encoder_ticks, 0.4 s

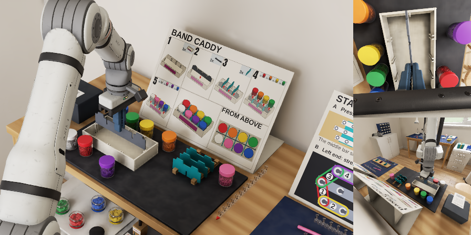R joints -3 43 90 0 47 -63, 654 30 85, 0 0 -100, -91 42 0, 2. Torso joints 514. Camera -441 -355 954, 80 16 -58, 23 -97 5
2015,2533,3075,2047,2586,1336,2,514

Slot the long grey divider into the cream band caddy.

2013,2540,3077,2047,2577,1339,0,514
